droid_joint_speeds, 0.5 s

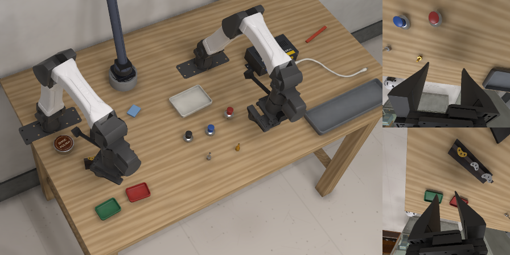R joints 12 12 94 73 89 -20, 344 -251 105, 0 3 -100, -52 85 2, 38. L joints 1 27 73 83 90 0, 398 295 113, -5 0 -100, 2 100 0, 75. Camera 1123 -580 1583, -44 36 -82, 51 85 10

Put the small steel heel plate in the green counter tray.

[0.34, -0.22, 0.40, -0.18, 0.03, -0.33, 0.63, 0.00, 0.00, 0.00, 0.00, 0.00, 0.00, 0.00]
